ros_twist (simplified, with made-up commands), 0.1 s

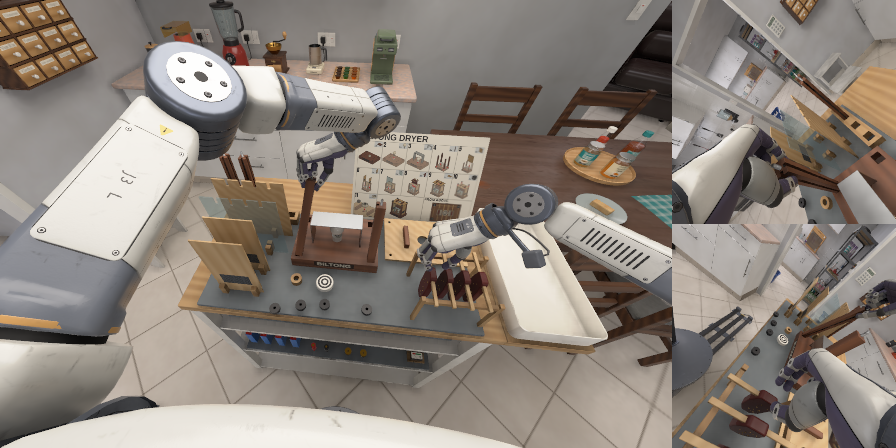R 458 -195 184, 0 0 -100, 0 100 0, 22, tips 15 28 124, 24 65 125, 6 65 125, -10 40 66, -22 39 60. L 583 121 291, -24 20 -95, -3 -98 -20, 7, tips 17 -31 124, 17 -61 125, 6 -45 63, -10 -43 56, -22 -42 51. Base. Head 6 50. Camera 127 8 692, 64 7 -76, 11 -99 0

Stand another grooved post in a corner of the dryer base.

right_twist: {linear: {x: 0.000, y: 0.000, z: 0.000}, angular: {x: 0.00, y: 0.00, z: 0.00}}
right_gripper: {position: 0.021}
right_thumb: {thumb_x: 0.000, thumb_y: 0.000, thumb_z: 0.000}
right_index: {index_x: 0.000, index_y: 0.000, index_z: 0.000}
right_middle: {middle_x: 0.000, middle_y: 0.000, middle_z: 0.000}
right_ring: {ring_x: 0.000, ring_y: 0.000, ring_z: 0.000}
right_little: {little_x: 0.000, little_y: 0.000, little_z: 0.000}
left_twist: {linear: {x: -0.014, y: 0.005, z: -0.010}, angular: {x: -0.08, y: -0.09, z: 0.00}}
left_gripper: {position: 0.000}
left_thumb: {thumb_x: 0.000, thumb_y: 0.000, thumb_z: 0.000}
left_index: {index_x: 0.000, index_y: 0.000, index_z: 0.000}
left_middle: {middle_x: 0.000, middle_y: 0.000, middle_z: 0.000}
left_ring: {ring_x: 0.000, ring_y: 0.000, ring_z: 0.000}
left_little: {little_x: 0.000, little_y: 0.000, little_z: 0.000}
cmd_vel: {linear: {x: 0.000, y: 0.000}, angular: {z: 0.00}}
head: {pan: 0.00, tilt: 0.00}
